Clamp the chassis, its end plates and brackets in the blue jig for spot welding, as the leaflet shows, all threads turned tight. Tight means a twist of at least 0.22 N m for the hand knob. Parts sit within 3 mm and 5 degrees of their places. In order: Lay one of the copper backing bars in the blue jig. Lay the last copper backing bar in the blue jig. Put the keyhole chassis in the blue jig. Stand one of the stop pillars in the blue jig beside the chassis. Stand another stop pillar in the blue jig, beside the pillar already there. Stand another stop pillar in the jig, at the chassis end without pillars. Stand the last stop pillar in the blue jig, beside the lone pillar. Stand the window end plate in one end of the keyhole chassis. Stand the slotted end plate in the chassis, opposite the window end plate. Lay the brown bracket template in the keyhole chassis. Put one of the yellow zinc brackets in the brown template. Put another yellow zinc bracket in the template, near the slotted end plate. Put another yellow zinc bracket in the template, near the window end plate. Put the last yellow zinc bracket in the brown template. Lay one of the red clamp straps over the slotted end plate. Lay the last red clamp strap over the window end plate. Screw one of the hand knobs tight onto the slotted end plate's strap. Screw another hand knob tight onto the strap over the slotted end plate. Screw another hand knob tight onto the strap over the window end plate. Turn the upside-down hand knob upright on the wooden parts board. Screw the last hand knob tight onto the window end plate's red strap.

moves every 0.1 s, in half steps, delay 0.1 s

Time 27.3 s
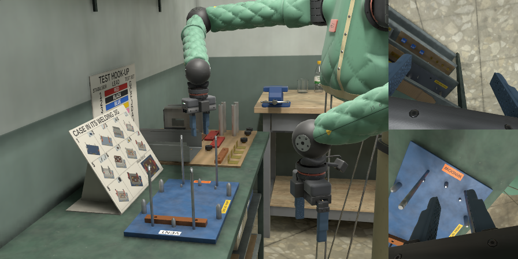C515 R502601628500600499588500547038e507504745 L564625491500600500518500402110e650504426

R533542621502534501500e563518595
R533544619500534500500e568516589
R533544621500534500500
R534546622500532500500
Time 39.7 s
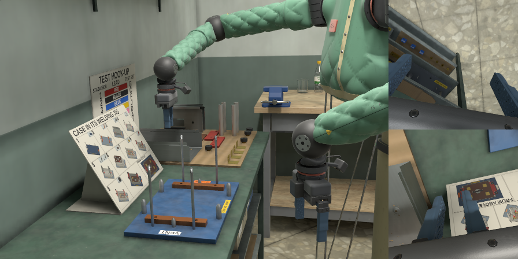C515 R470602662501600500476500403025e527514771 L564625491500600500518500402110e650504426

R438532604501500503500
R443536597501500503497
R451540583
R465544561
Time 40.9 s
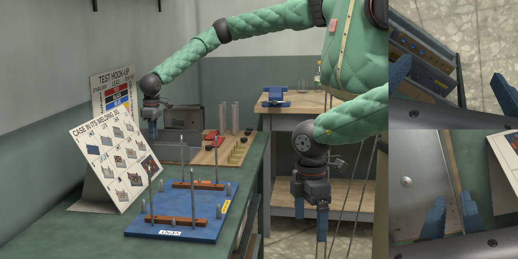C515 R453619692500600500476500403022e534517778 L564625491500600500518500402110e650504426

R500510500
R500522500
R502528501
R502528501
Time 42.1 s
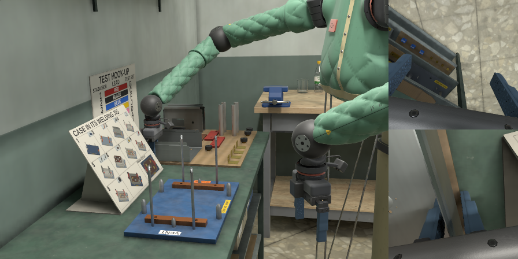C515 R453641692500600500476500403022e531526772 L564625491500600500518500402110e650504426

hold
R501496503500500500478
hold
hold
hold
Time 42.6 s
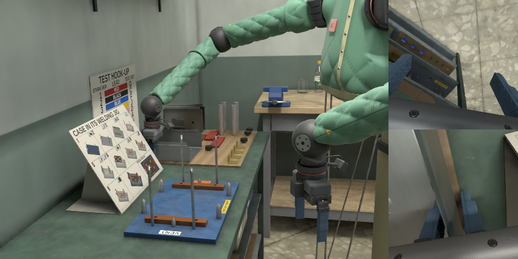C515 R452641692500600500476500403016e531526772 L564625491500600500518500402110e650504426

hold
hold
R504478502
R504454502
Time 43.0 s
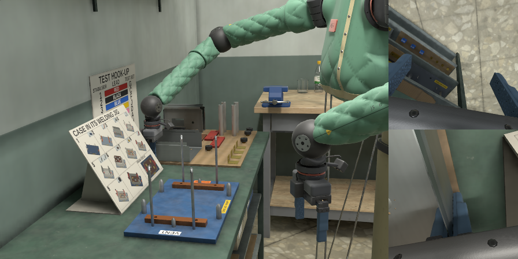C515 R452641692500600500476500403003e531526772 L564625491500600500518500402110e650504426

R500418504
R502388501e500460511
R503370497504498500500e498450510
R506364492503496499500e497452507
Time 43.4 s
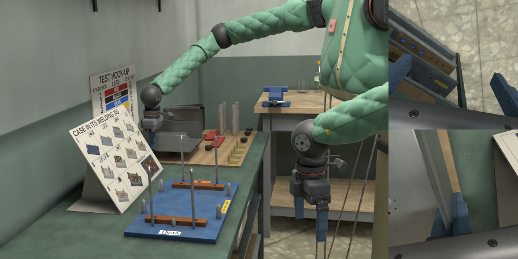C515 R453628692499600499475499403003e534521777 L564625492500600500518500402110e650504426

R511368481503492499500e493456501
R516370472503488499500e492462499
R519370467504486500500e486462492
R520372465504486500500e483460488
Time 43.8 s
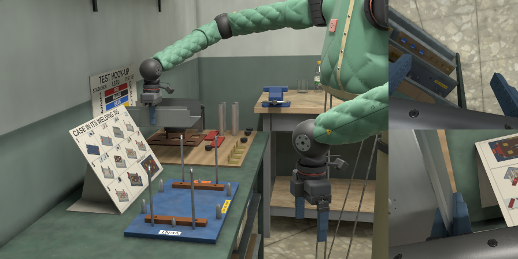C515 R455601688499600498480498402003e536511781 L564625491500600500518500402110e650504426

R527372453504482500500e478462482
R536388437503476499500e469468471
R547416416503468499500e458476460
R555444399504462500500e447484446
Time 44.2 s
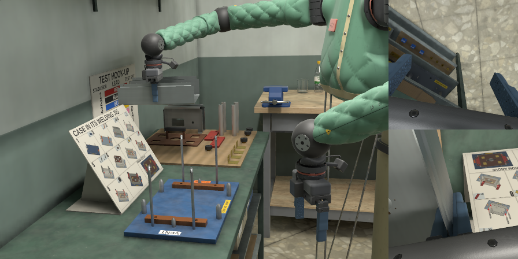C515 R460577678500600499493499400003e534503780 L564625491500600500518500402110e650503426

R560470391504460502500e441498435
R563484386504458502500e438500427
R565492386504458500500e435502419 Le487502499
R563492390504460500500e434500415
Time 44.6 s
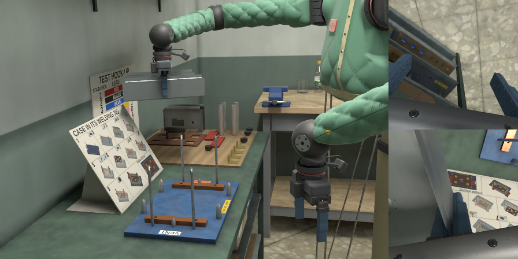C515 R471571655500600498522498403003e525502770 L564625491500600500518500402110e650503426

R567498390504458502500e437510409
R563496390503458503500e437502403
R563506390504458502500e438504397
R561516394504460502500e442514392
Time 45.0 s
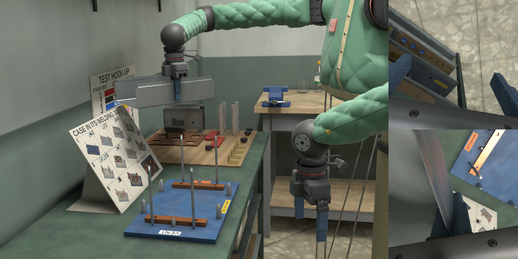C515 R483571631500600498551498414003e513502754 L564624491500600500518500402110e650504426

R561520396503462503500e447518386
R563526394503460503500e451520383
R561524396503462503500e456518381
R562524392503460503500e459518373
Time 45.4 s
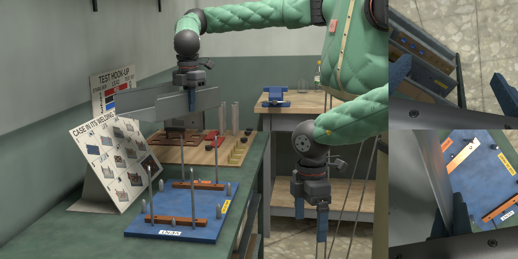C515 R495577607501600499574498433003e502506734 L564625491500600500518500402110e650504426

R560524393502462505500e466520367
R561526396502462505500e473522366
R558526401500464504500e481520374
R553532408500466504500e487522379
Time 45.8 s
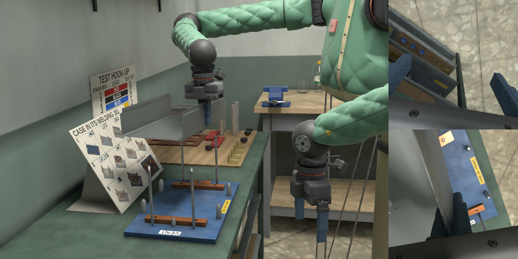C515 R507583584502600499591498458003e494511709 L564625491500600500518500402110e650504426

R536548437500476504500e495530411
R518562469500488504500e501536442
R508574492
R498570504501502507500
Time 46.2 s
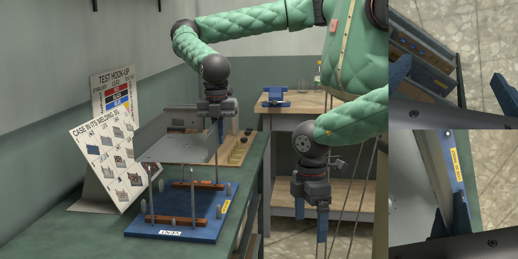C515 R515595568503600499597497477003e493517692 L564625491500600500518500402110e650504426

R499572506
R498570506
R501572503e509540480
R501572503e509538480
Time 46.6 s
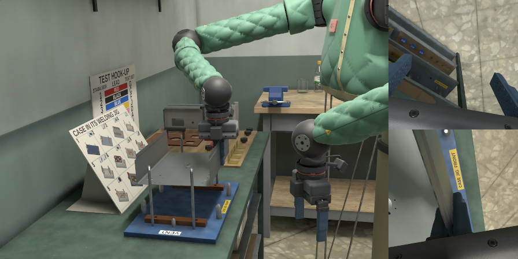C515 R515611568502600499597498477003e494527690 L564625491500600500518500402110e650504426

R500558504e508532482
R500540504e506526485
R498518504e503512484
Re500502485
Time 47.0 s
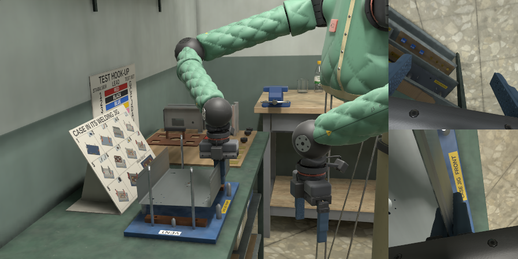C515 R515625568502600500597498476003e496534689 L564625491500600500518500402110e650504426

hold
hold
R501494503501500507500
R500498504
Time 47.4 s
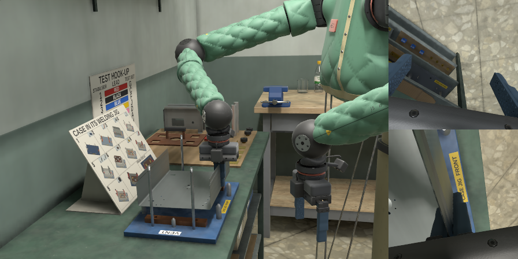C515 R515626568502600500597498476003e496534689 L564625491500600500518500402110e650504426

R500500504501500507500
R498502504501500507500
R498504504
R500504504
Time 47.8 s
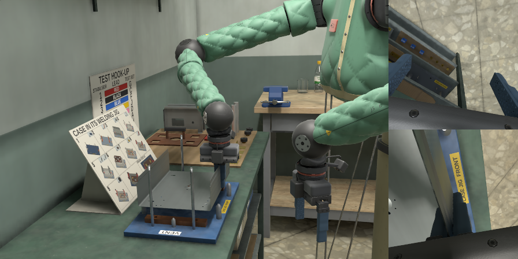C515 R515627568500600500597500476003e496535688 L564625491500600500518500402110e650504426

R501504503
R501504503
R501504503
R501504503
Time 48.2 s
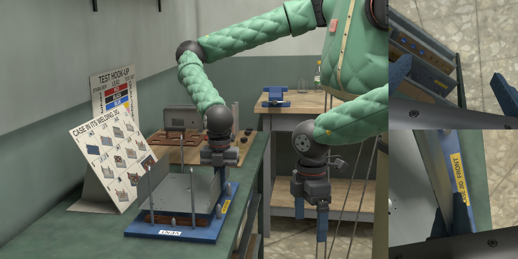C515 R515629568500600500597500476003e497536688 L564625491500600500518500402110e650504426

R501504503
R501504503
R499504502
R499504502
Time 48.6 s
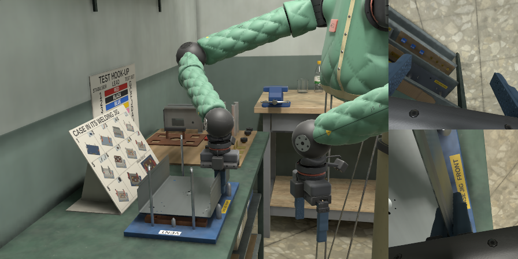C515 R515632569500600500597500476003e497538688 L564625491500600500518500402110e650504426

R500504504e500502489
R500504504e500502489
R501502503e501504487
R501504503e501504487
